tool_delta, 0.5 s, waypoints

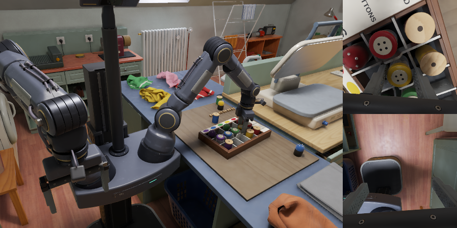R -195 461 402, 0 100 0, -84 0 -55, 110. L 397 679 1069, 0 100 0, 12 0 -99, 46. Base. Camera 1598, 2 50 87, 100 -4 0

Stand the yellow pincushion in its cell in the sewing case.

R500500500500500500500 L500495478500500499500 B500500500
